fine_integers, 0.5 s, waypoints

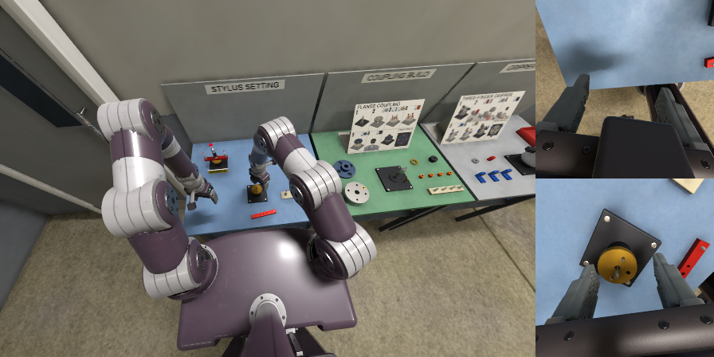R 453 -13 971, 0 0 -100, -76 -65 0, 65. L 362 236 1049, 0 0 -100, -27 -96 0, 81. Base. Camera 9 -5 1789, 50 -5 -86, -11 -99 0
45308,-1294,97087,28503,-13124,14,6460,36227,23611,104938,-31085,4229,-15,8100,0,0,0

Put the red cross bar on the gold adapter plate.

44753,-14366,96711,29802,-9825,-2,4539,34803,14043,100017,-29490,10758,-43,6599,-8,4,2
